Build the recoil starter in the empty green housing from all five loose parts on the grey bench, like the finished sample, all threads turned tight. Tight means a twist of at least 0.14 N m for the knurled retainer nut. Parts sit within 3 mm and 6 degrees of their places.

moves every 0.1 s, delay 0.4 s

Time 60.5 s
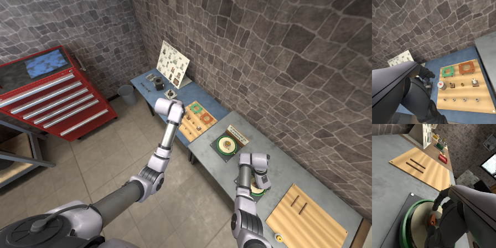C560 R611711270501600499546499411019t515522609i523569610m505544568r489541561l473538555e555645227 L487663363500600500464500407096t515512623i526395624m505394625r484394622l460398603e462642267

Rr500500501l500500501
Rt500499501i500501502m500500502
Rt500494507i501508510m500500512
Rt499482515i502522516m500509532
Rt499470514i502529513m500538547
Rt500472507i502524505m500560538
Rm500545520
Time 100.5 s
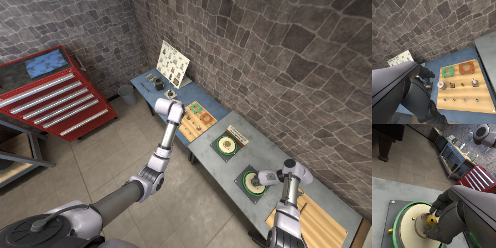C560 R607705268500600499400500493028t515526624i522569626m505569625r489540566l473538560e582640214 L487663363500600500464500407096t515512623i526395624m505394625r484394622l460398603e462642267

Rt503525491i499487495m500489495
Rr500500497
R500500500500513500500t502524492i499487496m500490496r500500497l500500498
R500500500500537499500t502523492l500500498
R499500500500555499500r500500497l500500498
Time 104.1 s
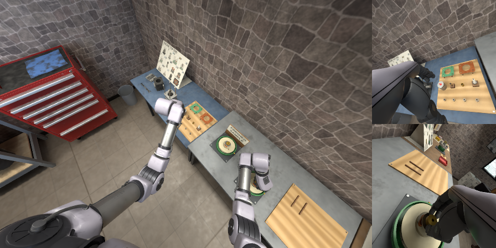C560 R608705268499600500558500418022t515528624i522565625m505565625r488543556l472540551e551648221 L487663363500600500464500407096t515512623i526395624m505394625r484394622l460398603e462642267

R500500499501438500500i500501500r500499504l500499503
R500500499501437500500i500501500m500501500r500499505l500499504
R500499499502438501500i500501500m500501500r500499505l500499504
R500499499501438501500i500501500r500499505l500499504
R500499500501439501500r500499505l500499504
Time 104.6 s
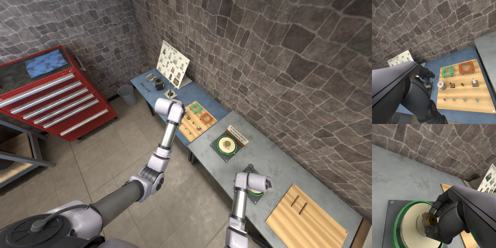C560 R607705268499600498599501513027t515525624i522567625m505568625r488543556l472540551e542654195 L487663363500600500464500407096t515512623i526395624m505394625r484394622l460398603e462642267

R500499500501438502500r500499504l500499504
R501499500501438502500
R501499499500438502500
R501499500500437502500r500500501
R501499500500438503500
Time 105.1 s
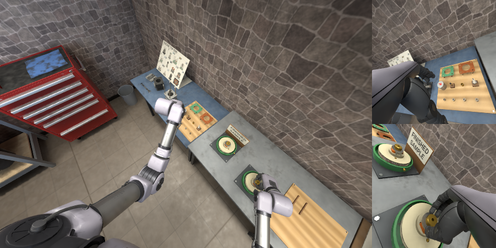C560 R607705268501600498533501594028t515525624i522568625m505569625r489541563l473538557e561650175 L487663363500600500464500407096t515512623i526395624m505394625r484394622l460398603e462642267

R501499500500438503500
R500499500499438502500
R500499501499437502500
R499498501498450502500
R499498500498474501500
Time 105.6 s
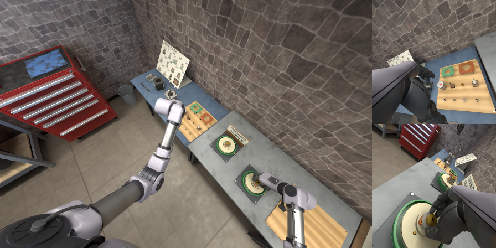C560 R608705268502600499431502573028t515525624i522569625m505568625r489540566l473538560e583643185 L487663363500600500464500407096t515512623i526395624m505394625r484394622l460398603e462642267

R499499499
R500500499499499500500
R500499501
hold
Rt500502500i500496500m500497500
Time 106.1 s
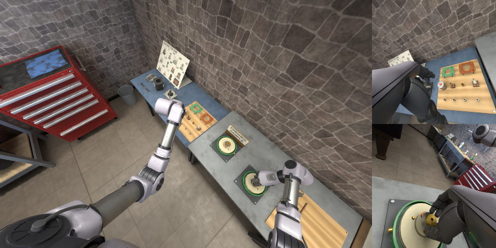C560 R608705268500600500400500493029t515525624i522569625m505569625r489540566l473538560e582640213 L487663363500600500464500407096t515512623i526395624m505394625r484394622l460398603e462642267

R500501500t500504500i499495500m500496500
Ri499495500m500496500
Rt500503500m500496500
Rt501504499i500496499m500498499
Rt502516495i499491497m500493497r500500497l500500498
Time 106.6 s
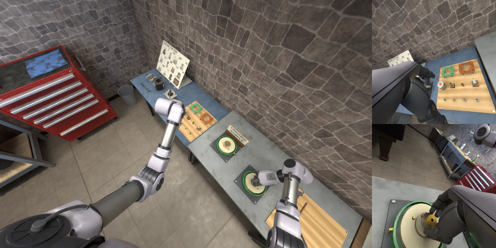C560 R608705268500600500400500492028t515525624i522568625m505568625r489540566l473538560e582640214 L487663363500600500464500407096t515512623i526395624m505394625r484394622l460398603e462642267

Rt503527490i499485495m500489495
Rm500489495r500500497l500500497
R500500500500513500500i499485495m500489495r500500497
R500500500500537500500t502524492m500489496r500500497l500500498
R499500500500556499500t502522492i499487495m500490496l500500498
R499500500501563499500t503520493i499488496m500491497r500500497l500500498
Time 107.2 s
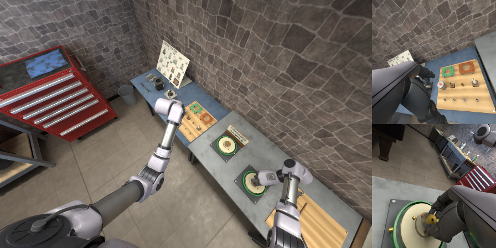C560 R608705268500600500400500492018t515530623i522564625m505563624r489540564l473538558e582640214 L487663363500600500464500407096t515512623i526395624m505394625r484394622l460398603e462642267

R499500501501564500500t503518494i499489497m500492497l500500498
R499500501501563500500t504517495i499490497r500501497l500501498
R499500501501563499500t503516495m500493497l500501498
R499500501502563499500t503515496m500494498r500501498l500501498
R499500501502563499500t503515496i499491498r500501499l500501498
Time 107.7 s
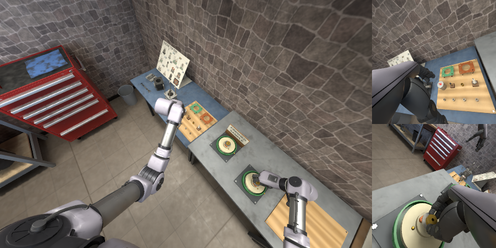C560 R608705268501600498423502564018t514530624i522563625m505563624r489540559l473538555e584642193 L487663363500600500464500407096t515512623i526395624m505394625r484394622l460398603e462642267

R500500501501563499500r500501499
R500500501500564498500r500501499l500501499
R500500501500562498500t503514496i499492497
R500500501500564498500t502513496m500496498
R500500501499564498500t503512497i499493498m500496499
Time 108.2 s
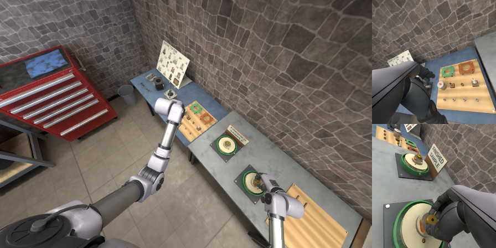C560 R607705268499600499524501597019t514530624i522563625m505563625r488542556l472539551e569648174 L487663363500600500464500407096t515512623i526395624m505394625r484394622l460398603e462642267

R500500502499563498500
R500500501499563498500t503514496i499492498m500495499
R501500501499564499500m500495498
R501500501499563499500i499493498
R501500501499563500500t503513497
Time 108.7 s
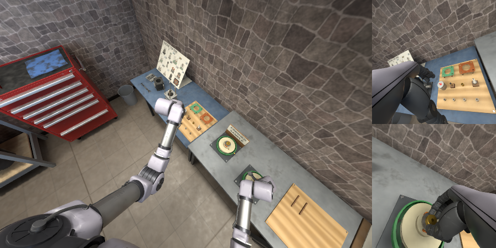C560 R608705268498600500594501533019t514529624i522563625m505563624r488543556l472540551e544654189 L487663363500600500464500407096t515512623i526395624m505394625r484394622l460398603e462642267

R500500500499563500500t503512497m500496499
R500500500498549500500
R500499500498527500500
Rm500495498
R500500500
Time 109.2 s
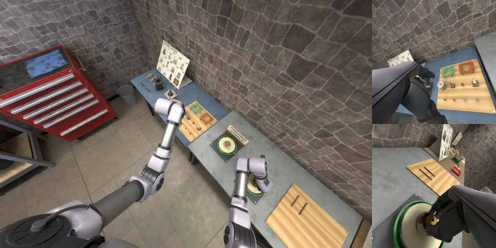C560 R608705268500600501563501423019t514529624i522563625m505563625r488543556l472540551e548650216 L487663363500600500464500407096t515512623i526395624m505394625r484394622l460398603e462642267

hold
R500500501500499500500t501506498i500497499m500498499
R500500501500496500500t499500500i500500501m500500501
R500500501500482500500t500499500i500501500m500501500
R500500501501460500500
R499501500500445501500t501499500i500500499m500500499
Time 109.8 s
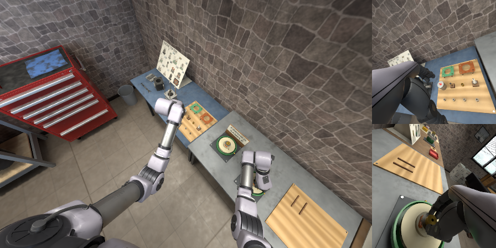C560 R608705268500600499533499406019t515529624i522563625m505563625r488543556l472540551e555646226 L487663363500600500464500407096t515512623i526395624m505394625r484394622l460398603e462642267

R498500499500440500500t500499500i500501500m500500499
R499500500500438500500t500496500i500504500m500503500
R499500500501438500500m500503500
R500500499501438500500t500498500i500502500
R500499499501438500500i500501500r500498504l500498504
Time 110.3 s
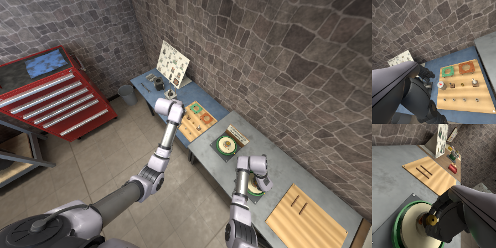C560 R608705268499600500573500432023t515528624i522565626m505565625r488543556l472540551e548650216 L487663363500600500464500407096t515512623i526395624m505394625r484394622l460398603e462642267

R499500499501439500500r500499505l500499504
R500499499501438501500r500499505l500499505
R500500499501438501500r500499506l500499505
R501499500502437501500r500499505
R500499500501437502500r500499504l500499503
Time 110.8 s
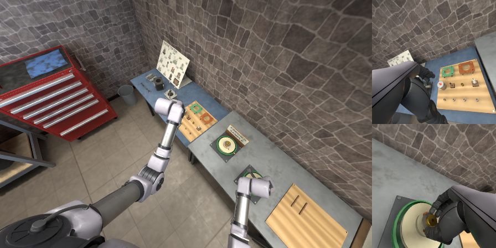C560 R607705268499600498594501534029t514524624i522568626m505569625r488542556l472540552e544654190 L487663363500600500464500407096t515512623i526395624m505394625r484394622l460398603e462642267

R500499499500438502500
R501499499500438502500r500500501
R501499499501439503500
R501499500500437503500
R501499501500438502500
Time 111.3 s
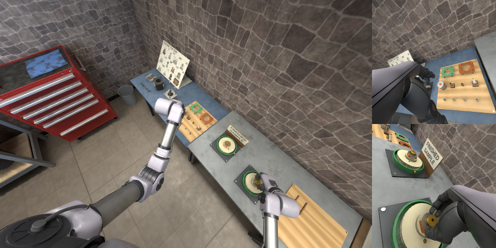C560 R607706268501600498512502599029t515524624i522569626m505568625r489540565l473538559e567648174 L487663363500600500464500407096t515512623i526395624m505394625r484394622l460398603e462642267

R500499501499438502500
R500499500499437502500
R499498500498451502500
R498498500498473502500
hold
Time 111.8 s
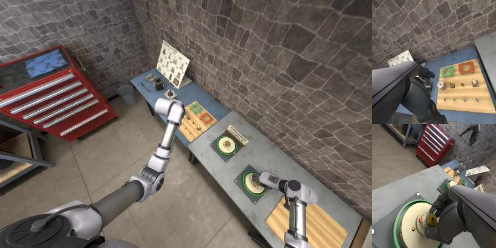C560 R608705268502600500417501556029t515524624i522569626m505568625r489540566l473537559e584642192 L487663363500600500464500407096t515512623i526395624m505394625r484394622l460398603e462642267

R500500499499499500500
hold
R500500500t500503500i500495499m500497500
Rt500505500i499494499m500496500
Rm500496500
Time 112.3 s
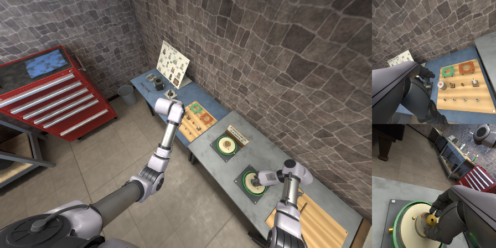C560 R608705268499600500400499492029t515524624i522569626m505568625r489540566l473537559e582640214 L487663363500600500464500407096t515512623i526395624m505394625r484394622l460398603e462642267

Rt500504500i500501500m500496500
Rt501499500m500496500
Rt501501500i500499500m500499500
Rt501512497i499494499m500495498r500500499l500500499
Rt502521493i499490497m500492496r500500497l500500497
R501500500500512500500t501518495i499492498
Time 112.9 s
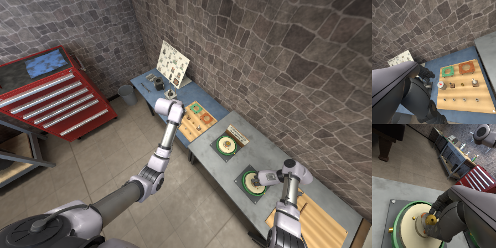C560 R608705268500600499400500492022t515528624i522566625m505564626r489540566l473537559e582640214 L487663363500600500464500407096t515512623i526395624m505394625r484394622l460398603e462642267

R501501500500533499500t502519494i499491497m500491496r500500497
R501501499500549499500r500500497l500500498
R500501499501555500500t503521493i499489497m500489496l500500498
R500501499501556500500t503523491i499487496m500488495r500500497l500500498
R499501499501556500500t503526490i499486495m500487494r500501497l500501498
R499501500501555499500l500501498
R499501500501557499500r500501498l500501498
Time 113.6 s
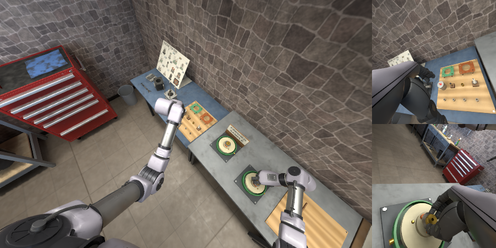C560 R608705268501600499405501531018t514531624i522565625m505564625r489540562l473537556e584642202 L487663363500600500464500407096t515512623i526395624m505394625r484394622l460398603e462642267

R499501500501555499500r500501498l500501498
R499501500501556499500
R499500501501555499500
R499500501500556499500
R499501501500557499500r500501499l500501499
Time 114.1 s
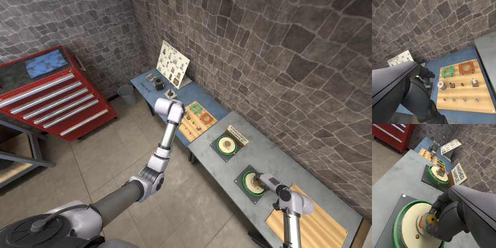C560 R608705268500600498472501596018t514531624i522564625m505563624r488541558l473538553e578644176 L487663363500600500464500407096t515512623i526395624m505394625r484394622l460398603e462642267

R499501501500557498500
R499501501499556498500
R500501502499556499500
R500500502499554499500
R500500501499551499500
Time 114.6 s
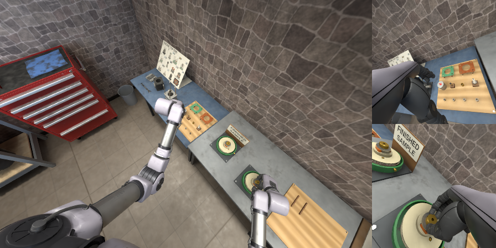C560 R607705268498600499557501582018t514531624i522564625m505563624r488542556l472539552e553653178 L487663363500600500464500407096t515512623i526395624m505394625r484394622l460398603e462642267

R500500501499548499500
R501500501499544499500t509526489i499487496
R500500500499542499500
R500500499499538500500
R500500499499528500500
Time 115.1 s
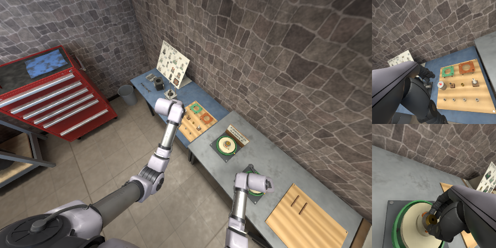C560 R607705268499600500600501491018t511531624i522564624m505564624r488543555l472540551e542654199 L487663363500600500464500407096t515512623i526395624m505394625r484394622l460398603e462642267

R499500499499515500500t511526490i499489497m500485494
hold
hold
hold
R499501499500516501500
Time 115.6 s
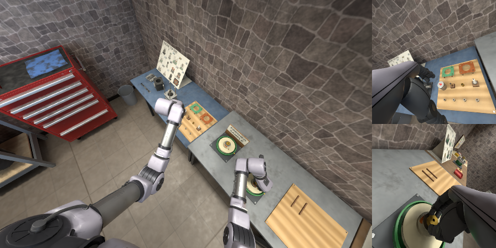C560 R608705269500600500572500431017t510531623i522562624m505565625r488543555l472540551e548650216 L487663363500600500464500407096t515512623i526395624m505394625r484394622l460398603e462642267

R498501498500529501500
R498501498500523501500t505525490m500483492
Rt501521492m500482492
R495501498499502501500t500523491i499491497m500479491
hold
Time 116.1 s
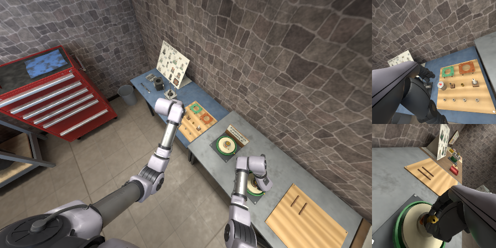C560 R608705269500600500564500423016t516532623i522561625m505565625r488543555l472540551e549649219 L487663363500600500464500407096t515512623i526395624m505394625r484394622l460398603e462642267

Rt495518493m500479491
R493502498500500501500t497512496i500495498m500484493
Rt499504499i500498500m500494498
Rt500499500i500501500m500500499
Ri500501500m500501500
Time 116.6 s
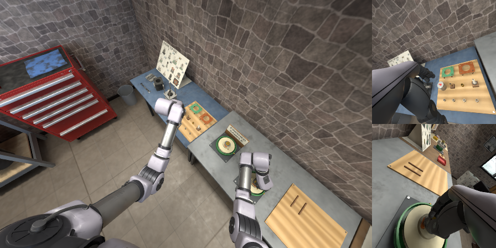C560 R609705269501600499547499412005t522540621i521556623m505564626r488543555l472540551e553647224 L488663363500600500464500407096t515512623i526395624m505394625r484394622l460398603e462642267

Rt499499499i500501499m500500499
Rm500500499
Rt499497500i500503500m500502499
Rt496489502i501509501m500506499r500499503l500499502
Rt493481502i501516501m500510499r500499505l500499504
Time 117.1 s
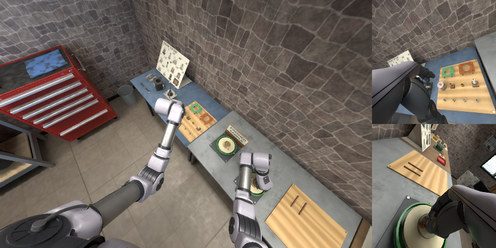C561 R612704267501600500547499412009t523539622i521558624m505566626r488543555l472540551e556646221 L491662360500600500464500407096t515512623i526395624m505394625r484394622l460398603e465641264

Rt491478503i501516501m500506500r500499505l500499504
Rt492485501i501508501m500502500r500499505l500499505
Rt497496500i500501500r500499505l500499504
R500498500t500503500m500499500r500499504l500499504
R500488500500497500500i500498500r500499503
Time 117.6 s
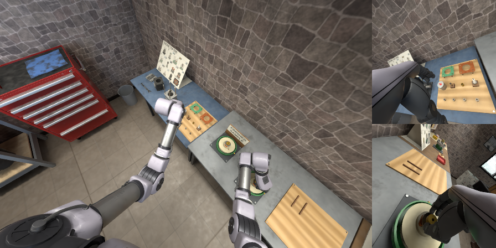C560 R608706268500600499546499411032t519525623i523571625m505574625r488542559l473539553e552647224 L487663363500600500464500407096t515512623i526395624m505394625r484394622l460398603e462642267

R500477499500492500500
R500472496500482500500
R499473492500473501500
R498476489500468501500
R497477489500465500500
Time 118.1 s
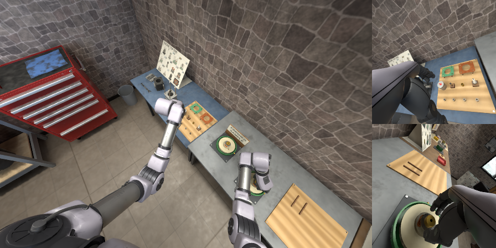C560 R608702269500600499549499413040t515519624i523574625m505574625r489540565l473538559e552647223 L487663363500600500464500407096t515512623i526395624m505394625r484394622l460398603e462642267

R497479489500465499500
R498480490500467500500
R499484491500473500500
R499488494500480500500
R499494496500489500500
